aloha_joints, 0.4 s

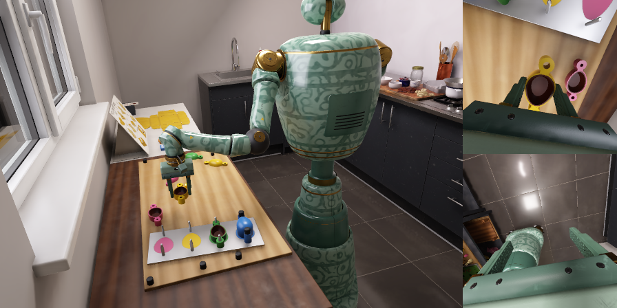R joints 22 11 -3 99 118 164 111, 435 -279 104, 0 0 -100, 0 -100 0, 110. L joints -39 17 91 91 89 -130 -36, -121 643 101, -1 0 -100, 8 100 0, 52. Torso joints 451. Base. Camera -1167 705 695, 89 -22 -40, -27 -96 -6
[-0.677, 0.290, 1.581, 1.581, 1.557, -2.267, -0.636, 0.47, 0.389, 0.187, -0.055, 1.734, 2.066, 2.862, 1.940, 1.00, 0.451, 0.000, 0.000, 0.000]

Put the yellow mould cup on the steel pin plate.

[-0.678, 0.290, 1.579, 1.586, 1.558, -2.268, -0.638, 0.43, 0.391, 0.181, -0.048, 1.727, 2.067, 2.852, 1.940, 1.00, 0.451, -0.105, -0.001, -0.001]
